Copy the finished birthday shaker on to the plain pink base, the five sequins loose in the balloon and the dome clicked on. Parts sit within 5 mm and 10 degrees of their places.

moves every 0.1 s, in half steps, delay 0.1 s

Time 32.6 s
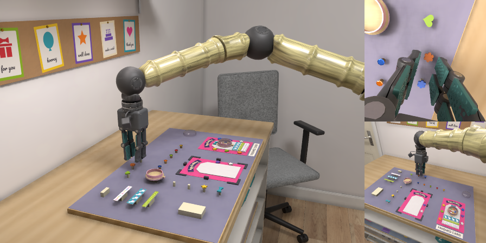C519 R463609499499600500409499542026e568531555

R501522502
R501516502
R500508500
R500504500
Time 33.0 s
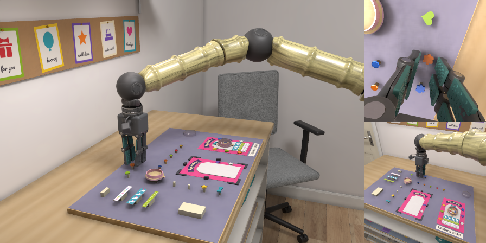C519 R463613499499600500409499542026e567533555

R500502500500502500487
hold
R501498498500500500500
hold
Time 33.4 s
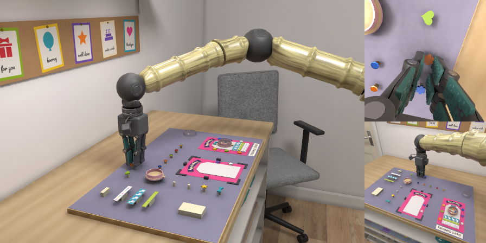C519 R463614499499600500409499542015e567534555

R500500500
R500500500
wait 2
R500490500
R504480499
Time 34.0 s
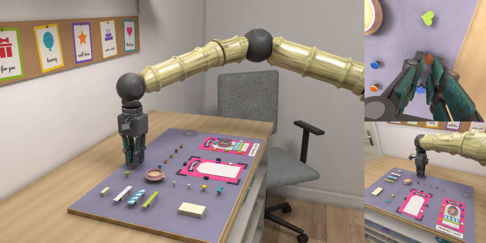C519 R463613499499600500409499542015e567534555

R521470494
R543468489
R568474484
R589486478
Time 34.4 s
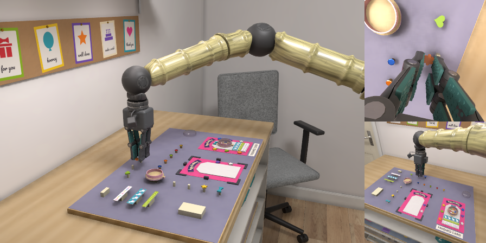C519 R469607498499600500409499542015e570529557

R601494474e541454540
R605498473
R605498473
R605498473
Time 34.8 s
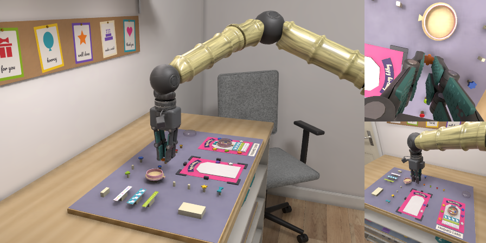C519 R491606492498600501409498542015e579519566

R605498473
R605498473
R604500471
R603504474
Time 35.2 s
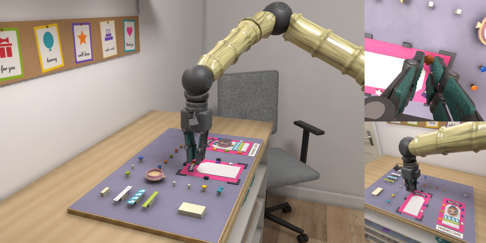C519 R514606486498600501409498542015e587512572

R597512475
R585522477
R558534483
R531540491
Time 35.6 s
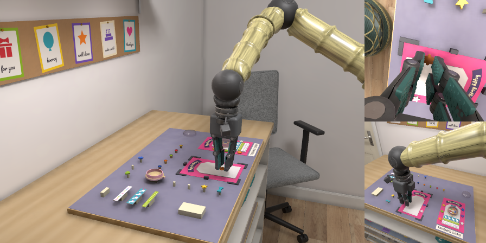C519 R533610481498600500409498542015e592507575

R512532497
R502518499
hold
hold
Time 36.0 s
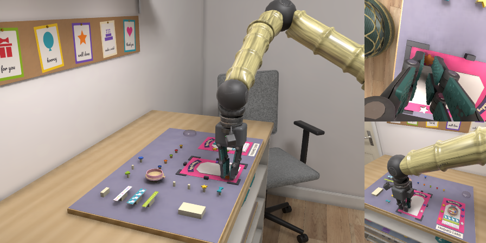C519 R536616480499600500409499542015e591509575

hold
R499502498
R499502498500500500505
hold
hold
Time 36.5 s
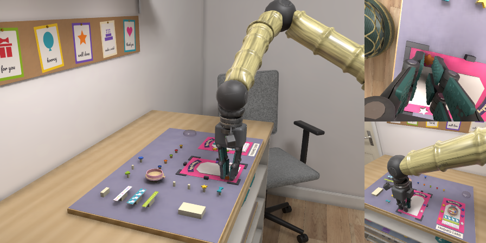C519 R536616480499600500409499542019e590509574

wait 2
R501498498
R498494501
R485494506
R472498512
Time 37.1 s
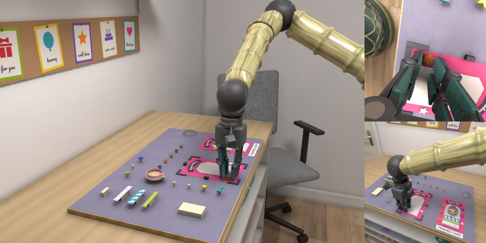C519 R536616480499600500409499542020e590509574

R479504508
R492504502
R500504500500498500500
hold
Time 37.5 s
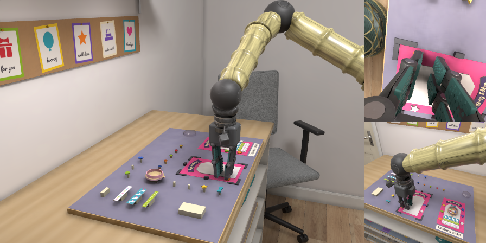C519 R532616482499600500409499542020e590510575

R500502500
hold
hold
R500492500
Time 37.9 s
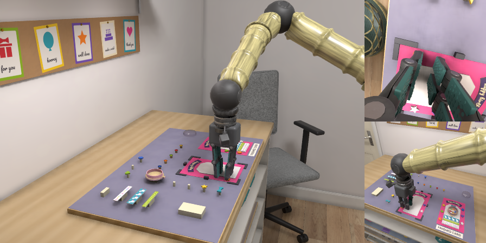C519 R532616482499600500409499541020e590511575

R498480501
R484466501
R463460501500500500503
R434466501500498500500
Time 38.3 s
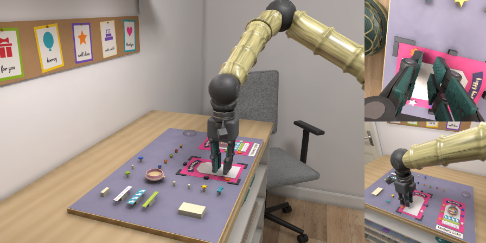C519 R529611482499600500409499541020e591509575

R411480501502498499503
R399492503500498500500
R397498503500496500500
R399500503
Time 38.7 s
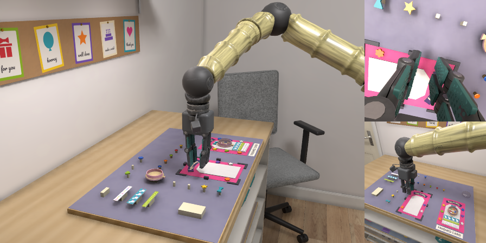C519 R510607483500600500408500540025e585512570

R397500503501498502500
R396502502501498502500
R397502503501496502500
R399502503
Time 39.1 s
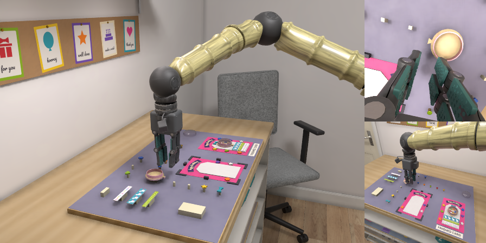C519 R487607484501600500407501538026e576520561

R401502502501498504500
R411504501501498504500
R427506501501498502500
R450508500501498502500
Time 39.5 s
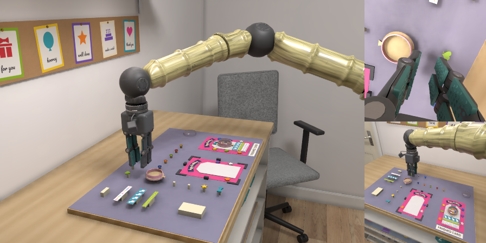C519 R467607485501600500407500536026e567528550

R469512501
R486508502
hold
hold
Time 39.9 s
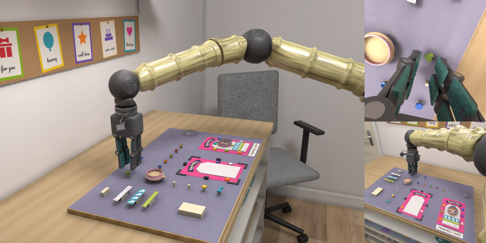C519 R461609485500600500407500536026e564533545

hold
R500510500
R501520502
R500522500
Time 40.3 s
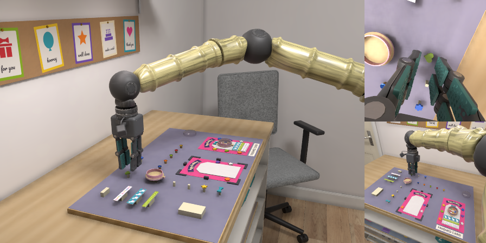C519 R461610485500600500407500536026e564533545

R500516500
R502508499
R500502500
hold
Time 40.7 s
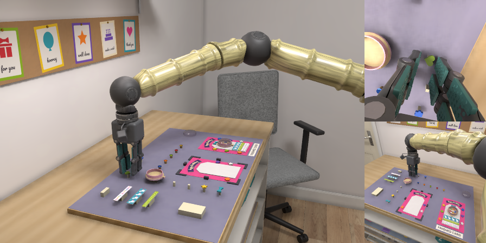C519 R462613485500600500407500536026e563535545

hold
R501500498500500500487
hold
hold
hold
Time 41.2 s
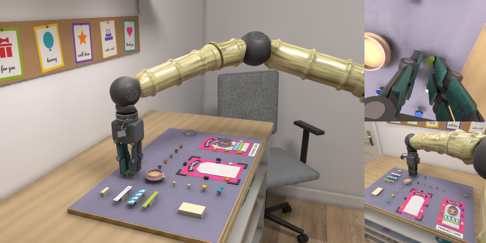C519 R461613485499600500407499536015e563535545

hold
R500500500500500500497
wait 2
R500490500
R504480501
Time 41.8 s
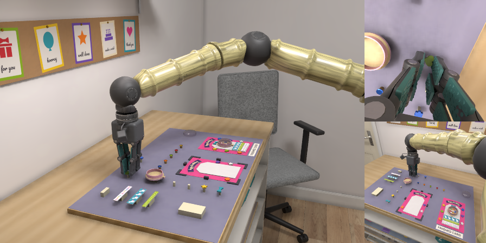C519 R462613485500600500407500536015e563535545

R521470500
R542468500e525458528
R571474500
R594484499
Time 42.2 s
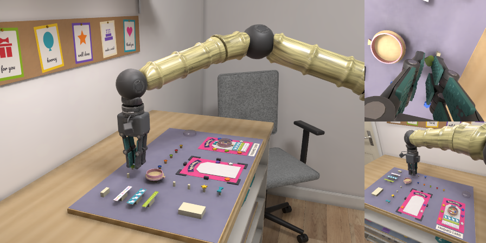C519 R468607485499600500407499536015e566530548

R606494500
R608498499
R608500497
R608500497
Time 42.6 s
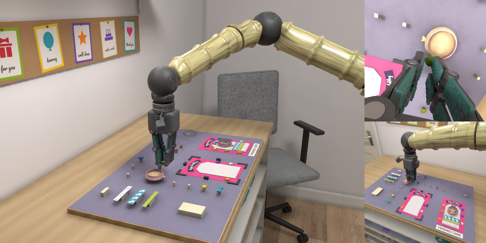C519 R491606485499600500407499536015e576520561

R608502499
R606504500
R600512500
R589522499
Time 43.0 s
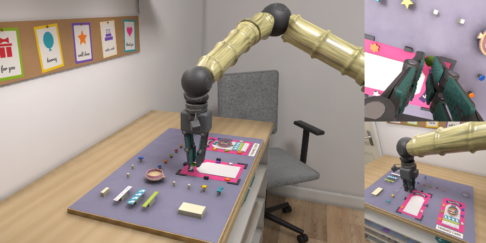C519 R511607484498600500407498535015e585513571

R560536499
R531540499
R510532499
R502518499
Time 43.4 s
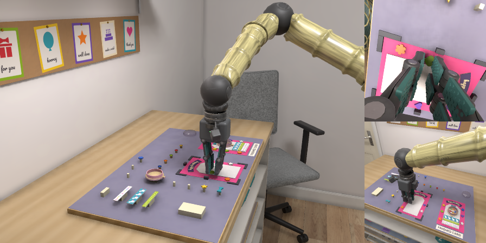C519 R525614484499600500407499535015e589512575

R502508499
hold
R500500500
hold
R500498500500500500505
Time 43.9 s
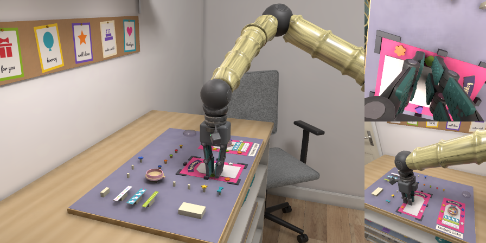C519 R525616484500600500407499536015e588513575

hold
hold
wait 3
R498498501
R485498505
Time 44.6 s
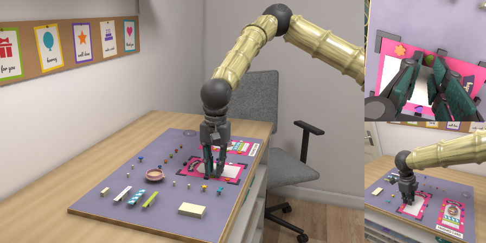C519 R525616484500600500407500535020e588513575

R473498508
R479502506
R492504502
R500504500
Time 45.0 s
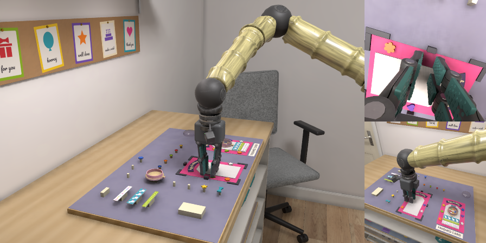C519 R521616485500600500407500535020e587514575

hold
R500504500
hold
hold
R500494500
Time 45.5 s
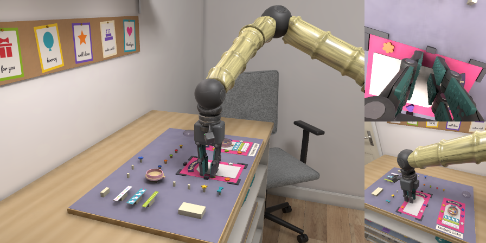C519 R521616485500600500407500535020e587515575

R499482498500500500503
R499464488
R496456474500500500508
R490464447
